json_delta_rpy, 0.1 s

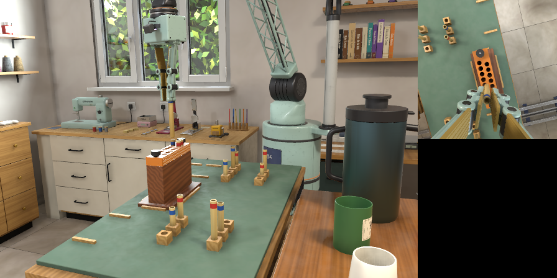R 798 206 357, 1 2 -100, 24 -97 -2, 14. Base. Camera 1356 1271 453, -54 -81 -20, -83 56 -3

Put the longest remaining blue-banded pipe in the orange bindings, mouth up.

{"arm": {"position": {"x": -0.1, "y": -3.0, "z": -3.8}, "grip": 0.04}}
